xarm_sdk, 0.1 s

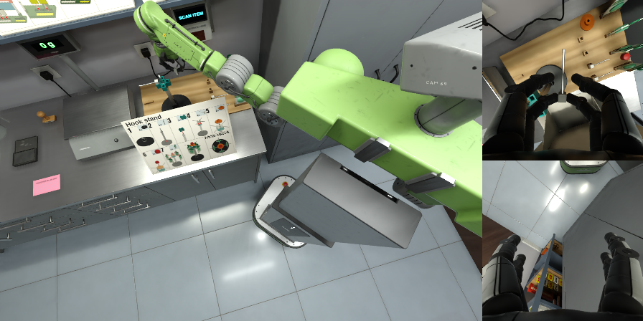R 579 -211 142, 0 0 -100, 0 100 0, 126, tips 18 -74 147, 18 74 147, -18 74 147, -18 -74 147. L 56 791 277, 14 10 -99, 44 -90 -3, 25, tips 18 21 146, 18 -21 147, -18 -13 145, -18 12 145. Base. Camera -322 165 1032, 24 20 -95, 58 -81 -2
right.set_servo_cartesian([578.6, -210.7, 142.2, 180.0, -0.1, 180.0])
right.set_gripper_position(850)
right.move_thumb(18.4, -73.8, 146.7)
right.move_index(18.4, 73.6, 146.7)
right.move_middle(-18.4, 73.6, 146.7)
right.move_ring(-18.4, -73.6, 146.7)
left.set_servo_cartesian([55.6, 791.5, 276.6, -178.5, -9.7, 25.8])
left.set_gripper_position(171)
left.move_thumb(18.1, 20.6, 146.3)
left.move_index(18.4, -20.8, 146.9)
left.move_middle(-18.4, -12.7, 144.7)
left.move_ring(-18.4, 12.4, 144.8)
base.move(0.0, 0.0, 0.0)

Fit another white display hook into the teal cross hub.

right.set_servo_cartesian([578.4, -210.7, 142.4, 180.0, -0.1, 180.0])
left.set_servo_cartesian([28.3, 824.3, 296.6, -178.7, -11.4, 39.3])
left.set_gripper_position(173)
left.move_thumb(18.1, 20.5, 146.7)
left.move_index(18.4, -20.3, 146.3)
left.move_middle(-18.4, -1.0, 140.2)
left.move_ring(-18.4, -1.0, 139.0)
base.move(0.1, 0.0, 0.0)
